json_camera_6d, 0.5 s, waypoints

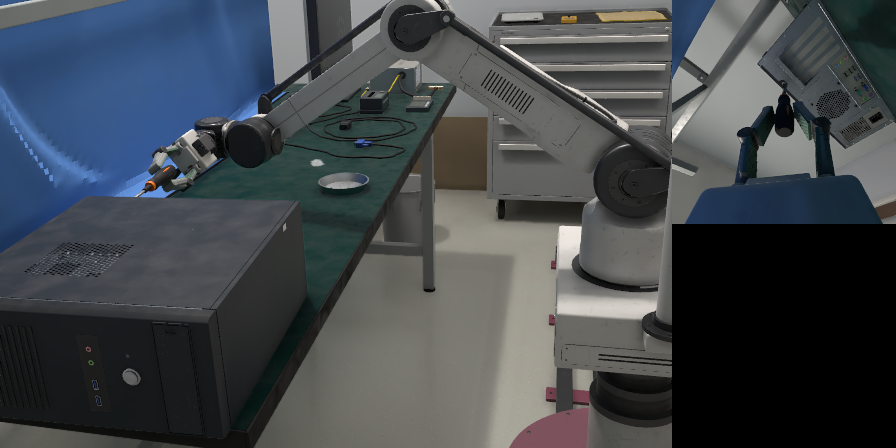R -307 -85 1403, -22 37 -90, 61 77 17, 27. Camera 563, -6 -93 -37
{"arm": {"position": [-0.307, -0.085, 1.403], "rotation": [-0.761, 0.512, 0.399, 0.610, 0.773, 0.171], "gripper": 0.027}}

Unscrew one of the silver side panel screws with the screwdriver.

{"arm": {"position": [-0.308, -0.087, 1.408], "rotation": [-0.857, 0.366, 0.362, 0.463, 0.856, 0.230], "gripper": 0.000}}
